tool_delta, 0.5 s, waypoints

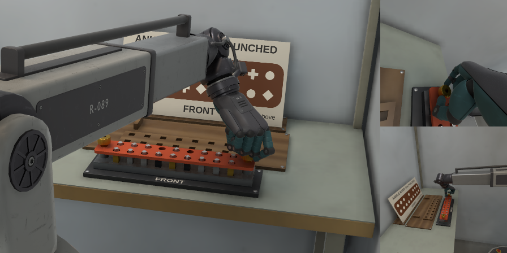R 128 558 1103, 0 100 0, 68 0 -73, 7, tips 17 28 104, 18 67 105, 7 33 71, -8 28 64, -17 31 56. Base. Camera 604, 1 41 91, 100 -3 0

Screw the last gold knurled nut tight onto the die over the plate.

R499500500500501378510t500494500i499506500m500503513r499503512l500500509 B500500500
